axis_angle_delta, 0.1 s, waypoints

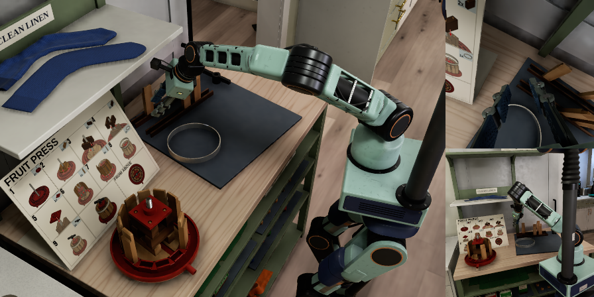R 688 3 175, 57 -12 -82, 34 -87 36, 39. Base. Camera 155 1094 1108, 21 -70 -68, -96 -28 0

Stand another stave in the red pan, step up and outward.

position: 2.1 -3.6 0.0; rotation: 0.47 -0.33 -0.82 13.1
base: 0.0 0.0 0.0
